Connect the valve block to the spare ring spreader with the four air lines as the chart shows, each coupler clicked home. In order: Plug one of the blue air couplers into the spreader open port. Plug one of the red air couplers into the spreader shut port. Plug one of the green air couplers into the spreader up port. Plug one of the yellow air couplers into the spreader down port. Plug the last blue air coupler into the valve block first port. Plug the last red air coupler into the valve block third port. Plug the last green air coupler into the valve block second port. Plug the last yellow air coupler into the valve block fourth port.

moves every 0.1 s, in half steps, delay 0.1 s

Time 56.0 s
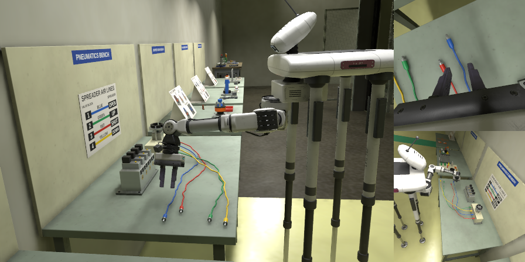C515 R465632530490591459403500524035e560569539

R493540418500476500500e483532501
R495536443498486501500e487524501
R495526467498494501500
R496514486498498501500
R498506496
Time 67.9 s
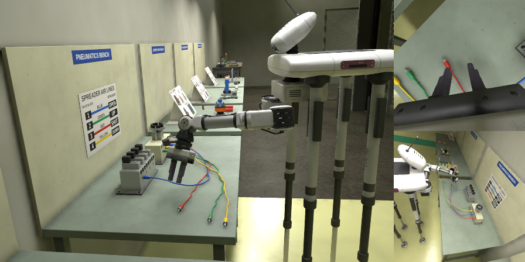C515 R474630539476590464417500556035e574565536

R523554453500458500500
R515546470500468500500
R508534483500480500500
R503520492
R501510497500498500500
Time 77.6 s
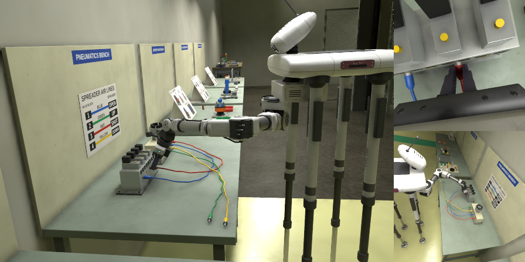C515 R442637607457590507514500599015e539576549

R500500500
hold
hold
hold
R500500500500500500520
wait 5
R502500499
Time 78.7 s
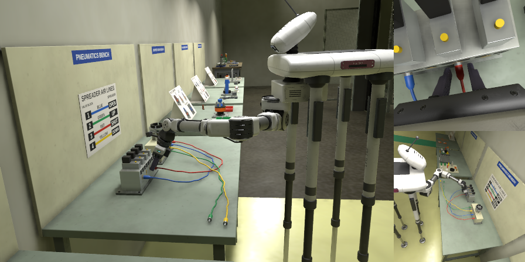C515 R442637607457590507514500599035e539576549

R508494499
R519488494499500498500
R534474483499496498500
R547464467500490500500
R562456446500480500500e567464467
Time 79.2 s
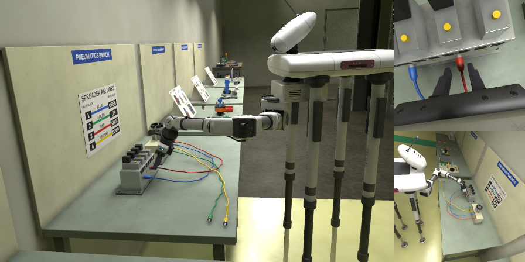C515 R448633604457590505511500599035e545573546

R572456428500468500500e579458466
R575462411500458500500e588462467
R575470401502452499500e590466472
R573480391501450497500
R570488388499448498500
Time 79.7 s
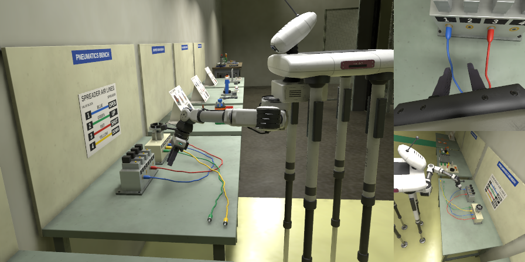C515 R465624584457590492479499598035e562566539

R567496387499448498500e581486485
R564500384500448500500e579484490
R563504382500448500500e573490493
R563508382499448498500e568494495
R561514383501448497500e558500497
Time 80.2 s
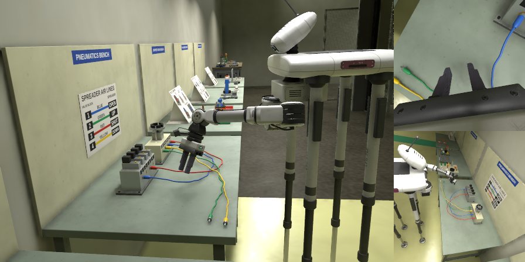C515 R484624552467590472434500575035e587562536

R557518384500448500500e551504498
R555524385500448500500e545506498
R554530388500448500500e534510498
R550538394500452500500e525514498
R544544405500456500500
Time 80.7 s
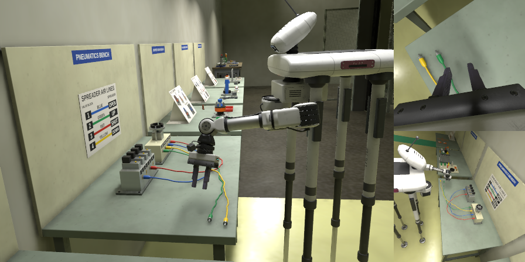C515 R498629526482591462409499542035e597563536

R535546429500466500500
R524542449499476498500
R513530470499486498500
R507520486
R503510497498498501500
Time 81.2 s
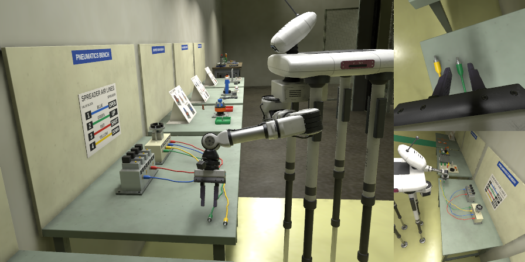C515 R505640511492591459402500520035e599570534

hold
hold
hold
R499504498
R499512498
R499522498
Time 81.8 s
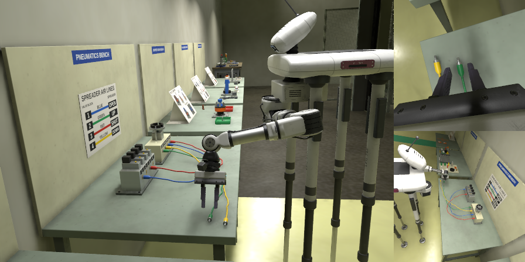C515 R505641511492590458402500519035e599570534

R500528500502498499500e495510498
R502532499e495512498
R501532497500498500500e497516497
R500526500e495512498
R500520500
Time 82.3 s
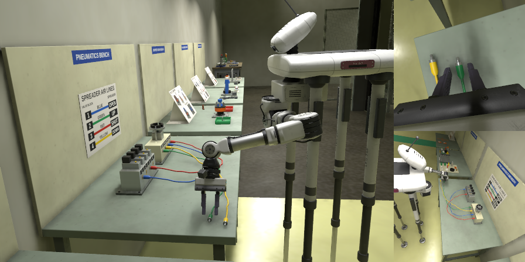C515 R505648511492591458402500518035e598574533

R500514500
R500508500
hold
hold
R500500500500500500466
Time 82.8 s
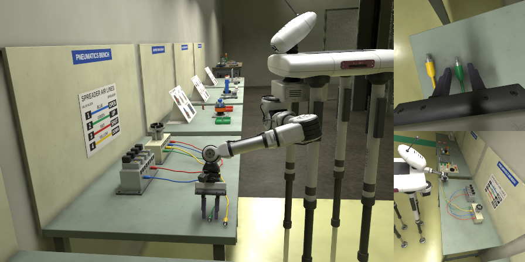C515 R505651511492591458402500518035e597575533

hold
hold
hold
hold
hold
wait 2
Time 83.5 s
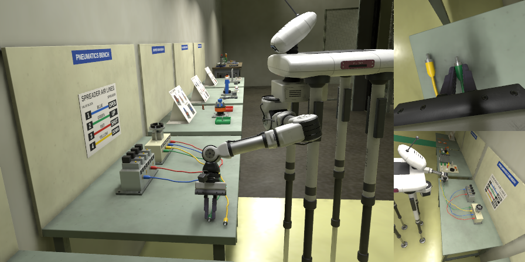C515 R505651511492591458402500518015e597575533

R499490503
R498478505
R492458517500506500500
R485444532500514500500
R473432555500526500500e499460507
R463432572500538500500e492460508
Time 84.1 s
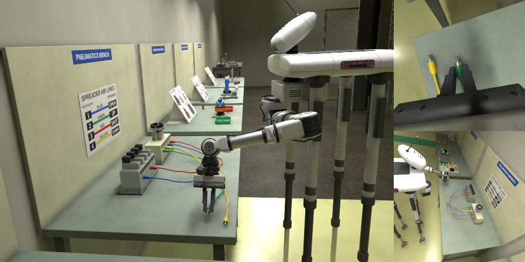C515 R503641516489591459403500525015e598569534

R453444588500548500500e485470506
R448460598502554499500e476484504
R444474604502558499500e470492502
R441480606500558500500e461496501
R439490606500558500500e454504500
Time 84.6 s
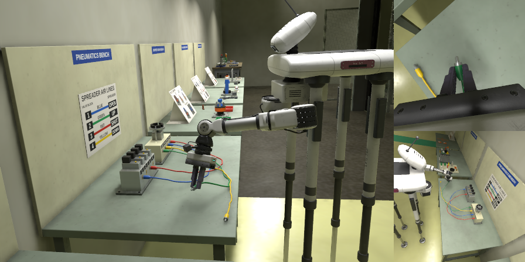C515 R491630536474591467421500561015e593564535

R437496607500558500500e444510500
R436502605500558500500e440512502
R436506605500556500500e434514504
R433510603500556500500e429522506
R429514600500556500500e423528509
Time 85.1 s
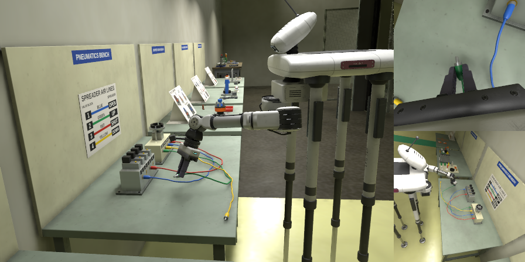C515 R473629566461591485466501594015e575567536

R427518594503556501500e423530513
R427520583501552502500e425528517
R431520568500542500500e425524523
R438520554500530500500
R450518536500516500500
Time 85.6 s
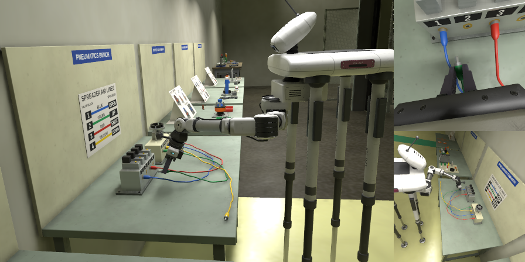C515 R454634587458591504509500600015e555574540

R463512520501506502500
R478506509501502502500
R489504505
R494502501
hold
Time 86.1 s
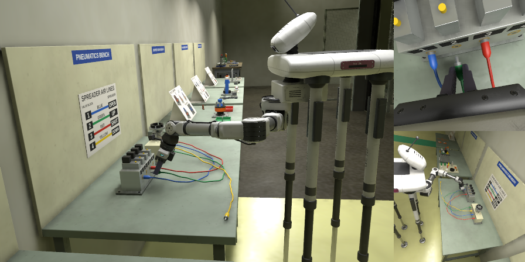C515 R447637591458591506515500599015e550577542

hold
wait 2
R498500501
R494500502
R492500506
R490500507501500502500
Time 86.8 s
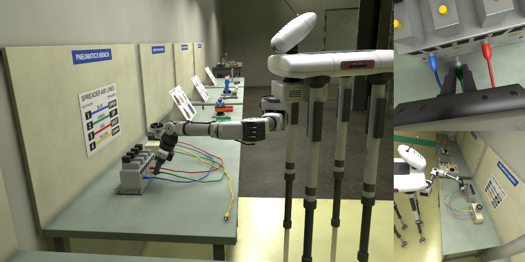C515 R446637591458591506514500599015e549577543

R490502507
R489502505499500503500
R489500505
R490500502501500502500
R490500502
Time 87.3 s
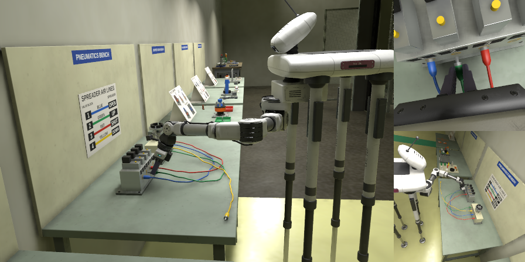C515 R443637593457590506514500599015e547578544

R490500502e490494507
R488498503
R488498503
R487500501
R486500502
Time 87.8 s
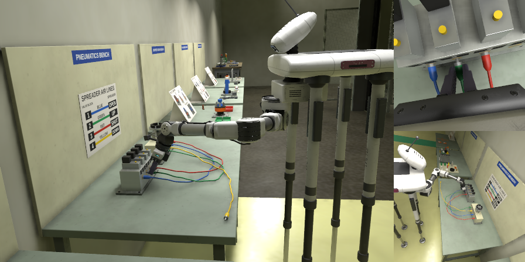C515 R441637593457590507514500599015e545577545

R486500502
R482500503
R479500502
R479500502
R482500503
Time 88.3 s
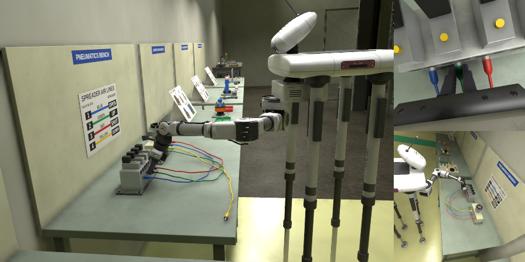C515 R439637594458590507515500599015e543578546

hold
hold
R484500503
R487500501
R494500501
R498500501
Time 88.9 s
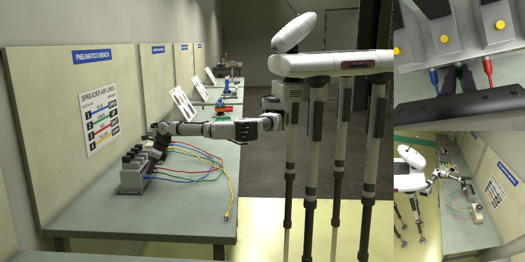C515 R439637594458590506515500599015e543578546

R503500501
R504500500
hold
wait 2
R500500500500500500500
hold
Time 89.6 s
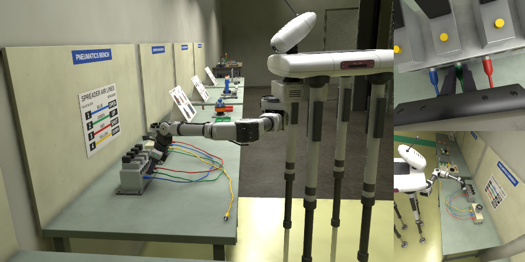C515 R439637594456589507514500599015e544578545

hold
hold
R502500499500500500519
hold
hold
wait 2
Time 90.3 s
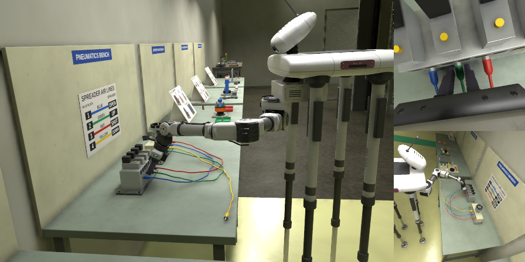C515 R440638593456589507515500599029e544578545

hold
R502498499
R510492498
R525484492499498498500
R543470479499492498500
R560460463500486500500e562470472
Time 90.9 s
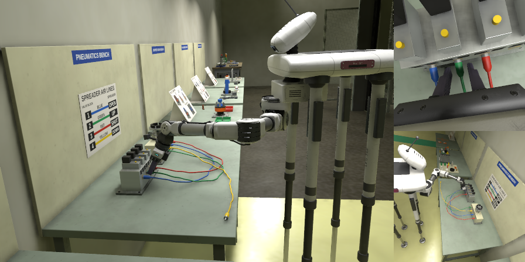C515 R443635592456590506513500599034e548576543

R580454444500474500500e584460467
R594456425499462498500e597458467
R599464412501452497500e604458473
R600474403502448499500e608466478
R599484397502446499500e608472484
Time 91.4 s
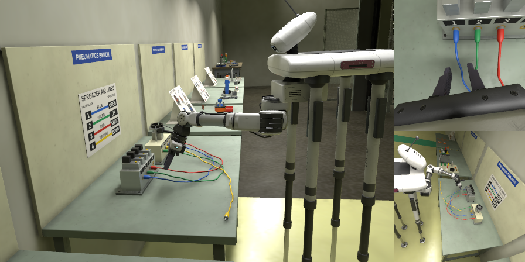C515 R465625575457590493483500599034e573566536

R598492393499446498500e605478490
R596500389499444498500e599484497
R596504388501444497500e596490500
R596510388501444497500e589492505
R593516386499446498500e584496508
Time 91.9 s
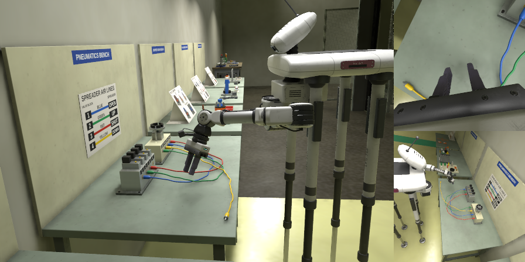C515 R491623548466590474439499579034e599563536

R590526390499446498500e573504508
R588532391500446500500e565508509
R581542398502448499500
R572546409500454500500
R555548431499464498500
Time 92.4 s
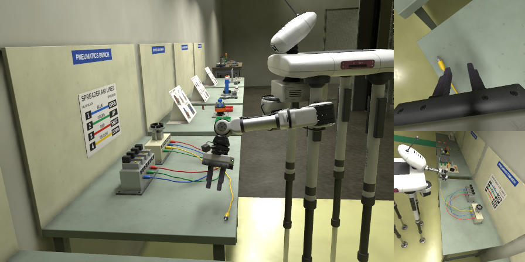C515 R514631521482591462409500542034e615566538

R539544453499474498500e511514500
R519532474500486500500
R510520487
R503510497
hold
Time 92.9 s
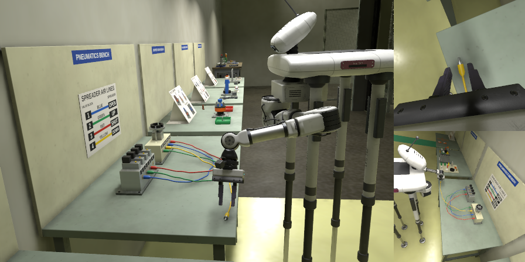C515 R521640512488591459404500527034e617569538

hold
hold
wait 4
R498506501500498500500
R497512499
R497522499
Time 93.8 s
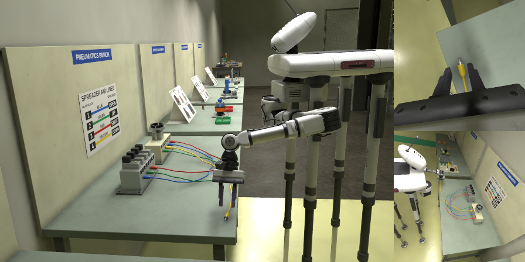C515 R521641513489591459404500527034e616570538

R499528498
R499532498
R498530501
R498526501
R500520500
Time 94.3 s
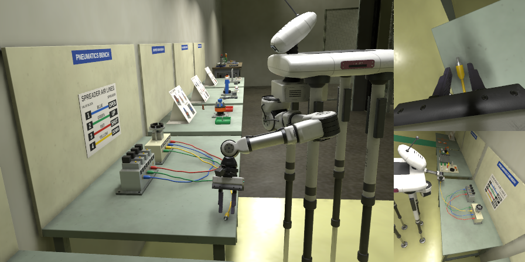C515 R520647512489591459404500527034e615574537

R499514498
R500508500
hold
hold
hold
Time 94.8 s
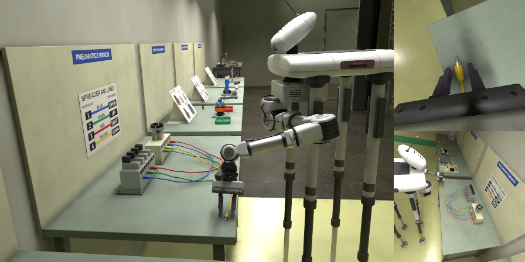C515 R520651512489591459404500527034e615576536

R500500500500500500466
hold
hold
hold
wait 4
R499490503e496486502
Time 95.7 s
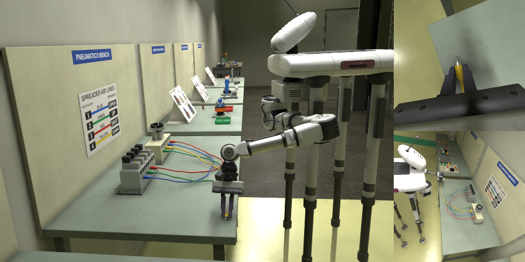C515 R520651512489591459404500527015e615576536

R497478508
R490460522500504500500
R480444541500508500500
R467436566500518500500e484462503
R457436588500528500500e475460502
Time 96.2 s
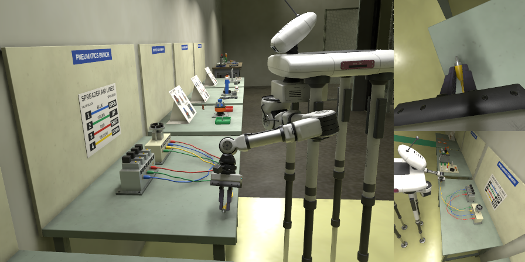C515 R518643517487591459404500529015e614571537

R449446604499540498500e465468500
R443460616502546499500e460478498
R439474622502550499500e452486494
R438482624502550499500e439494494
R436488625500550500500e428496494
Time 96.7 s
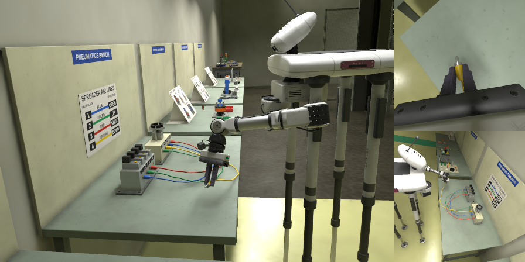C515 R505631543475591466420500560015e605564536

R434492626500550500500e417504494
R433498624500550500500e409502500
R433502622502550499500e406506503
R431506623503550501500e402510509
R428508622501550502500e399516513
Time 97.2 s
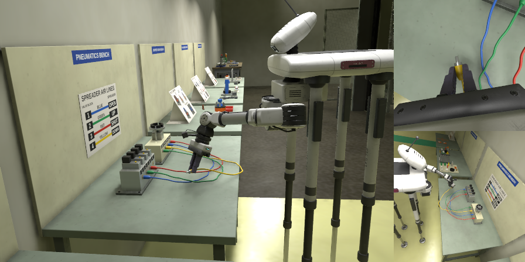C515 R485629578462591482458501591015e577564536

R426512618500550500500e394518521
R425514615500550500500e391520531
R423516609500548500500e398522535
R425518599501542502500e405524538
R430520580503532501500e419524539
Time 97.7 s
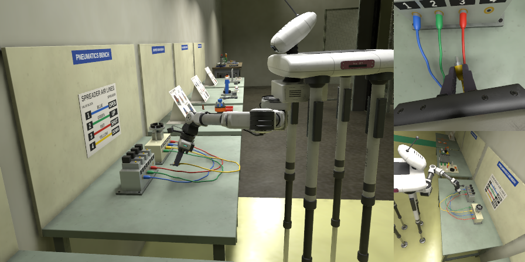C515 R465633607458591500501501600015e550569544

R436518560501522502500
R451516538
R464512522500504500500
R478508509
R486504504
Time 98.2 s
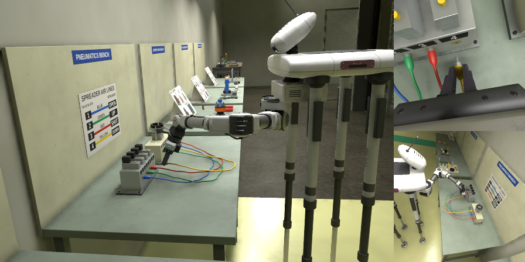C515 R452637619459591506515500599015e538573550

hold
R498500501
hold
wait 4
R498500501
R494500502501500502500
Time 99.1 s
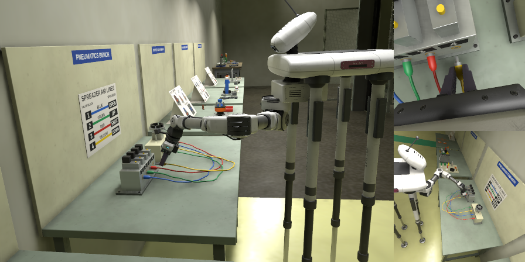C515 R451638619459591506515500599015e537574551

R491500504
R489498505501500502500
R489498505499500503500
R491498504
R490500502501498502500
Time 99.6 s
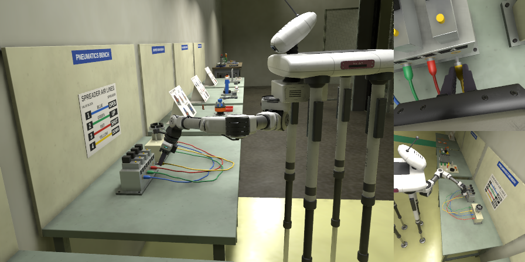C515 R448637620457590506515501599015e535574552

R490500502
R488500503
R488500503
R490500502
R490500502
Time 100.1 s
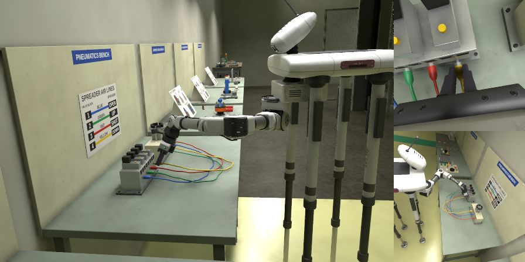C515 R446637621457590506514500599015e534575553

R487500501e492494508
R486500502
R486500502
R482500503
R479500502
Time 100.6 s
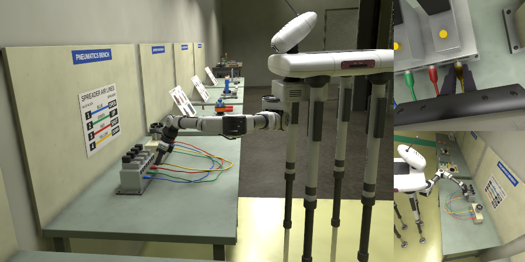C515 R444637621458591506514500599015e532574554

R479500502
R482500503
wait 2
R484500503
R487500501
R494500501
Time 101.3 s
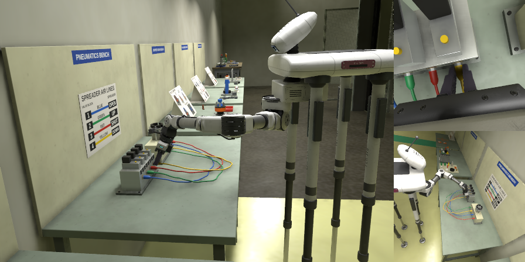C515 R444637621459591506514500599015e532574555

R498500501
R502500499
R504500500
hold
R504500500
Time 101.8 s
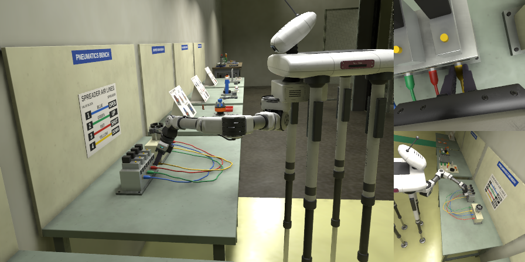C515 R444637621456590506514500599015e533575554

hold
hold
R500500500500500500500
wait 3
R502500499500500500519
hold
hold
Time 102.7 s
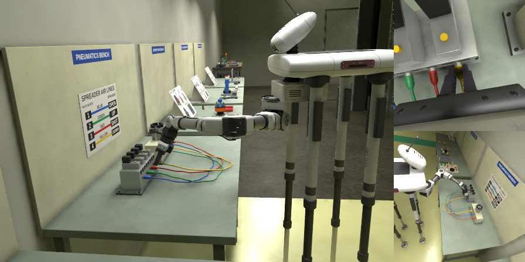C515 R444637621456590506514500599015e533575554

hold
hold
hold
R500498500
R508492499
R519484498
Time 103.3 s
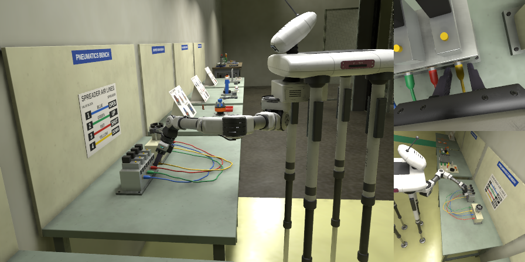C515 R444637621456590506514500599034e533575553

R534468494
R551450491
R569432488e551458472
R581422487499500498536e563448469
R590418486e570448470
